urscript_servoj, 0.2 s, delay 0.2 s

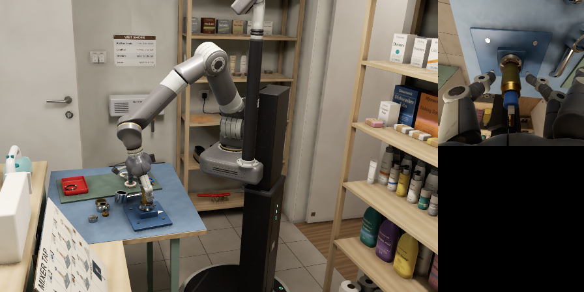R joints -89 32 -34 110 3 68 66, 266 401 107, -13 -18 -98, 75 -66 2, 63, tips 0 -45 176, 30 125 157, 0 42 178, -30 125 157. Torso joints 773. Base. Camera -562 1661 834, 37 -87 -33, -91 -40 5
servoj([-1.5544, 0.5666, -0.5913, 1.9140, 0.0578, 1.1839, 1.1579])
rq_move(149)
set_thumb([0.000, -0.045, 0.176])
set_index([0.030, 0.125, 0.157])
set_middle([0.000, 0.042, 0.178])
set_ring([-0.030, 0.125, 0.157])
set_torso([0.773])
set_base([0.000, 0.000, 0.0000])

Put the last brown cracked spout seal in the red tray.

servoj([-1.5353, 0.6158, -0.5657, 1.9307, 0.1229, 1.0997, 1.1578])
rq_move(150)
set_thumb([0.000, -0.044, 0.176])
set_ring([-0.030, 0.125, 0.156])
set_base([0.000, 0.000, 0.0001])
